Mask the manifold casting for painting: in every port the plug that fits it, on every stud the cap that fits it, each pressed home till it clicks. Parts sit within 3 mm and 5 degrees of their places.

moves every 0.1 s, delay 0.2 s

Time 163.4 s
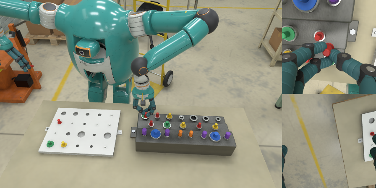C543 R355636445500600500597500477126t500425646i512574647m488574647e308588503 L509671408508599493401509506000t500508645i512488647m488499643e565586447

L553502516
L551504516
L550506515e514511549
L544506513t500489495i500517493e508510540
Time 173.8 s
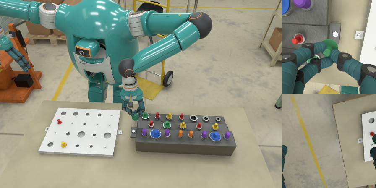C543 R355636445500600500597500477126t500425646i512574647m488574647e308588503 L498672406508599493401509506000t500509644i512488647m488500643e559585439

L552499511t500489495i500518492
L552501510
L552501510
L552502511501500499500
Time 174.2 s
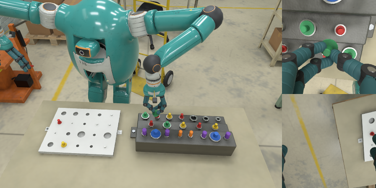C543 R355636445500600500597500477126t500425646i512574647m488574647e308588503 L521671411508599493401509506000t500509644i512488647m488500643e572588461

L552504511e511508544
L551505511e508509541
L550505510e505507537
L545504509
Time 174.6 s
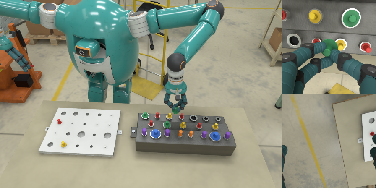C543 R355636445500600500597500477126t500425646i512574647m488574647e308588503 L543673415509599493401509506000t500509644i512488647m488500643e578591480

L535504508
L519501504
L506500501
hold
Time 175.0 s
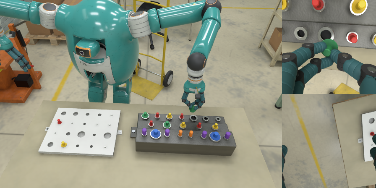C543 R355636445500600500597500477126t500425646i512574647m488574647e308588503 L561675418509599493401509506000t500509644i512488647m488500643e578592490

hold
L498511493500500496500
L497521487500500494500
L498521490501500496500
